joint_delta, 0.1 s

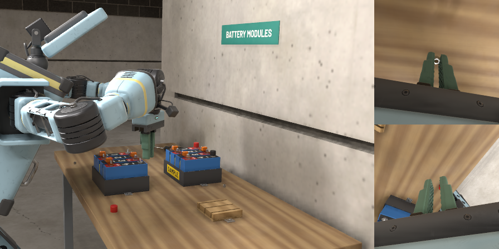R joints 116 81 -71 126 101 -105 93, 370 -385 197, 0 0 -100, -73 -68 0, 13. L joints 118 44 -98 74 -87 83 -158, 603 331 68, -1 0 -100, -14 -99 0, 9. Torso joints 402. Base. Camera -38 -1511 495, 42 89 -17, 91 -42 3

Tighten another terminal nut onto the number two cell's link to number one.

R499502499498499501496500 L500498500499499500502491 B501495508
